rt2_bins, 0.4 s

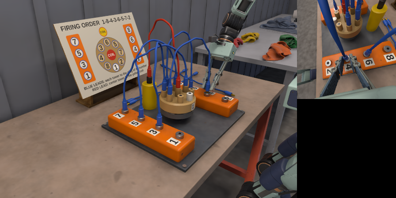R 385 133 904, -1 56 -83, 100 1 -1, 23. Base. Camera -32 1007 1311, 58 -68 -45, -76 -65 0

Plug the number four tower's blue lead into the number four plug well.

0 128 128 150 128 128 128 213 128 128 128
